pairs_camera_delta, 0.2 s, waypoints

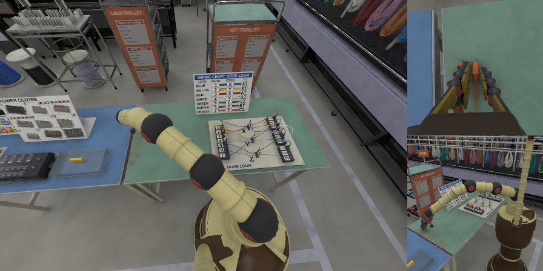R -446 -110 1094, -1 -3 100, 100 1 1, 18. Base. Head -13 57. Camera 894, 1 -54 -84

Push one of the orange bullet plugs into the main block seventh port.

position x=+0 y=+1 z=+2 rotation rx=-0.2 ry=+0.2 rz=-0.5 grip=-18 | base forward=+0 left=+1 turn_left=+0.0
